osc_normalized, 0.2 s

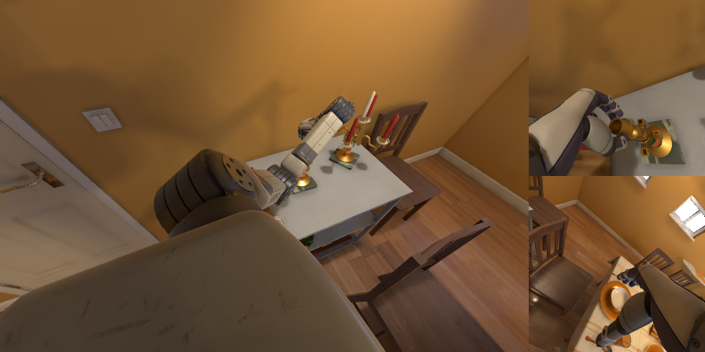R 488 -391 1321, 0 0 -100, 100 0 0, 96, tips 15 -12 123, 21 106 124, 4 106 125, -13 107 122, -28 104 102. L 519 588 1067, 1 0 -100, 28 -96 1, 31, tips 15 -24 124, 23 -70 125, 7 -69 125, -10 -41 65, -22 -39 58. Base. Head 66 50. Camera 81 70 1600, 26 59 -77, 92 -40 0

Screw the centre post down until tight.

[0.000, 0.000, 0.000, 0.000, 0.000, 0.000, -1.00, 0.000, 0.000, 0.000, 0.000, 0.000, 0.000, 0.000, 0.000, 0.000, 0.000, 0.000, 0.000, 0.000, 0.000, 0.000, 0.006, -0.001, 0.001, 0.003, 0.013, 0.248, 0.39, 0.000, 0.000, 0.000, 0.000, 0.000, 0.000, 0.000, 0.000, 0.000, 0.000, 0.000, 0.000, 0.000, 0.000, 0.000, 0.000, 0.000, 0.000, 0.000, 0.000]
